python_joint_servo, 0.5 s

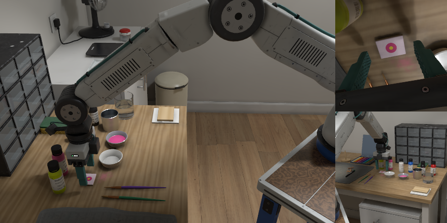R joints -50 55 72 0 53 5, 712 542 785, 0 0 -100, 71 -71 0, 67. Camera 66 821 1407, 62 -57 -53, -68 -74 0
arm.servo_j([-0.876, 0.959, 1.254, -0.004, 0.929, 0.095])
arm.gripper.move(0.067)

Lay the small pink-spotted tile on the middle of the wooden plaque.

arm.servo_j([-0.878, 0.982, 1.259, -0.004, 0.901, 0.096])
